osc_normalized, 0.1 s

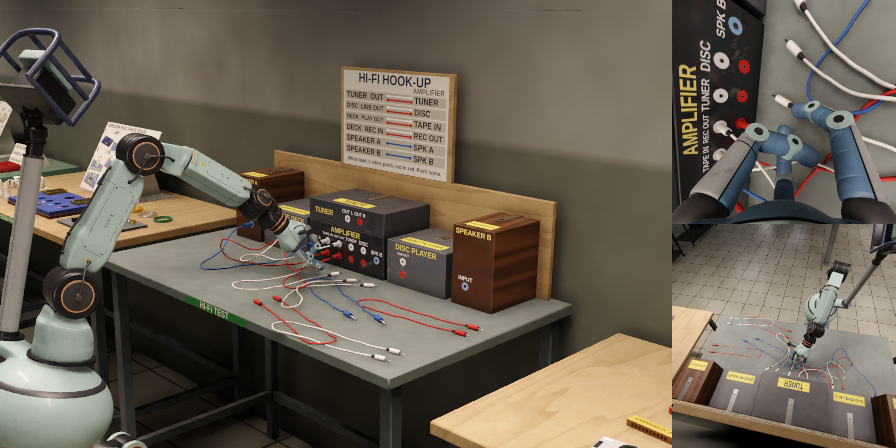R 633 -186 48, 62 -35 -70, -61 34 -71, 28, tips 0 28 102, 17 9 147, -17 10 146. Base. Camera -935 -1950 745, 66 71 -24, 73 -68 0

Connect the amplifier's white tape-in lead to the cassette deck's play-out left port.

[0.035, -0.024, -0.046, -0.009, 0.000, 0.000, 0.60, 0.000, 0.000, 0.000, 0.000, 0.000, 0.000, 0.000, 0.000, 0.000, 0.000, 0.000, 0.000]
